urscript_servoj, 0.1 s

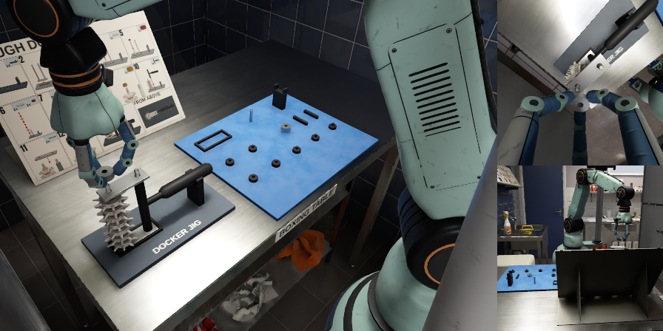R joints -28 15 93 -4 66 -160, 427 222 207, 0 -1 -100, -99 -17 0, 21, tips 0 -18 146, 16 9 146, -16 9 146. Torso joints 283. Base. Camera -13 423 598, 47 -60 -65, -76 -64 4
servoj([-0.4911, 0.2571, 1.6172, -0.0728, 1.1575, -2.7978])
rq_move(218)
set_thumb([0.000, -0.018, 0.146])
set_index([0.016, 0.009, 0.146])
set_middle([-0.016, 0.009, 0.146])
set_torso([0.283])
set_base([0.000, 0.000, 0.0000])

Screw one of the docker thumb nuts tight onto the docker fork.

servoj([-0.5018, 0.2657, 1.6044, -0.0675, 1.1588, -2.7880])
rq_move(244)
set_thumb([0.000, -0.012, 0.144])
set_index([0.008, 0.005, 0.142])
set_middle([-0.008, 0.004, 0.142])
set_base([0.000, 0.000, -0.0001])
